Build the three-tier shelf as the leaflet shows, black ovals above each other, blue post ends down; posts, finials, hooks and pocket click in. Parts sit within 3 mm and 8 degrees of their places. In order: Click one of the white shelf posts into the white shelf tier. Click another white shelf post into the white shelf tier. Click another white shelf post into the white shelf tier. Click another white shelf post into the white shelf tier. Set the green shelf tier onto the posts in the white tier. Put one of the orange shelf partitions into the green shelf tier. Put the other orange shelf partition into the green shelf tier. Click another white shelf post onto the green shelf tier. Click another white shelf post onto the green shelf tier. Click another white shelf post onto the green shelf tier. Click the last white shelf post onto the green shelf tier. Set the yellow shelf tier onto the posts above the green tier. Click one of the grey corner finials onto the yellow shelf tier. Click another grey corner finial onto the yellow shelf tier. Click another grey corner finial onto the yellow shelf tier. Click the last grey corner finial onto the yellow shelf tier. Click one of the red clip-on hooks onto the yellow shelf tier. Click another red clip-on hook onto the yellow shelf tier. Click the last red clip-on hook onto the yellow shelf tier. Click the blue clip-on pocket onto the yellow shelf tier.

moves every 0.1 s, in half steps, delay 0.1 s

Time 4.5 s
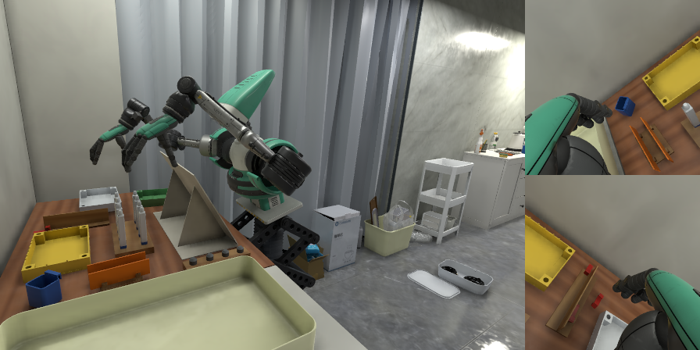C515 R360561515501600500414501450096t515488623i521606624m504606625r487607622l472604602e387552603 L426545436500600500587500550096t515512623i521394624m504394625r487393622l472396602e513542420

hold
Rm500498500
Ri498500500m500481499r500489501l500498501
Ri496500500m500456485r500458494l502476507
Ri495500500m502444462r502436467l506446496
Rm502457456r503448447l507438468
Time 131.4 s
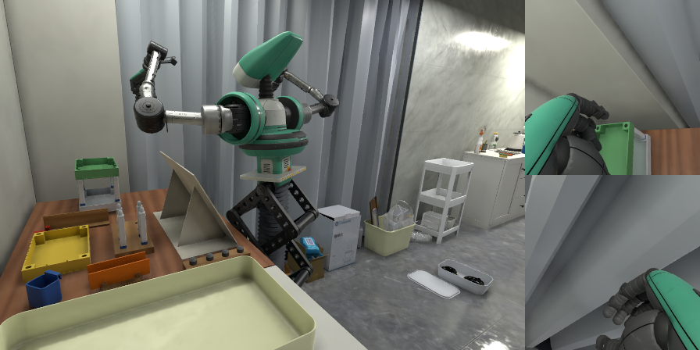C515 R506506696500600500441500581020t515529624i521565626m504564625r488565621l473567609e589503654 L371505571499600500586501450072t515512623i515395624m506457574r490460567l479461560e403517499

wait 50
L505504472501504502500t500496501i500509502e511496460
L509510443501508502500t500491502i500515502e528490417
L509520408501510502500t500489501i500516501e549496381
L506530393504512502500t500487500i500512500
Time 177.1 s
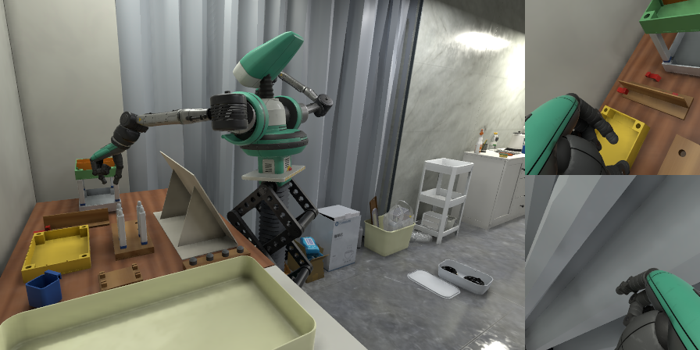C515 R494506695499600500434500575071t515488623i515605624m506543575r490540566l479539560e580503660 L376569475500600500600500498011t515472624i516435625m506457574r490459566l479461560e478509441

B498498567
B498498573
B498498578
B497497582
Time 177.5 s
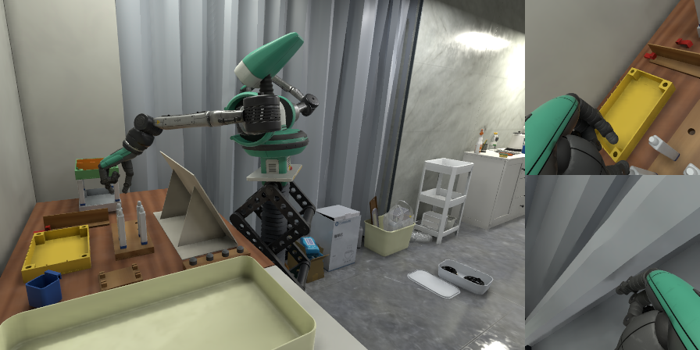C515 R471506691500600500421500562071t515488623i515605624m506543575r490540566l479539560e562503672 L395569453500600500599500516011t515472624i516435625m506457574r490459566l479461560e501509438

B497497586
B498498587
B498498588
B498497587
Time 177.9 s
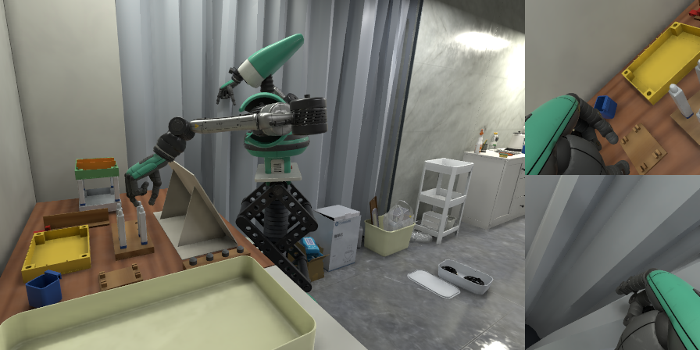C515 R443506678500600500409500542071t515488623i515605624m506543575r490540566l479539560e536503682 L425569429500600500592500539011t515472624i516435625m506457574r490459566l479461560e531509440

B497497585
B498498582
B498498578
B498498573
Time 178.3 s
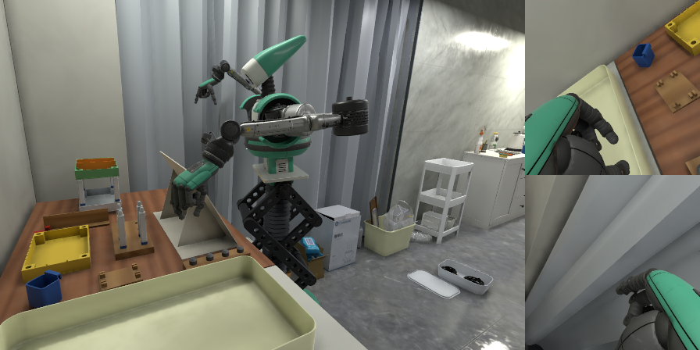C515 R417506659500600500402500519071t515488623i515605624m506543575r490540566l479539560e507503685 L460569413500600500580500560011t515472624i516435625m506457574r490459566l479461560e561509449

B498498566
B498498559
B499498551
B499499542
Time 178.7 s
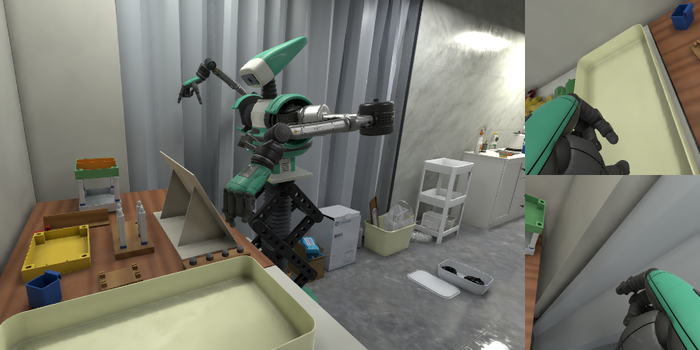C515 R401506640500600500400500500071t515488623i515605624m506543575r490540566l479539560e485503682 L489569407500600501568500574011t515472624i516435625m506457574r490459566l479461560e582509461

B499500532
B499500523
B500500513
B500499506
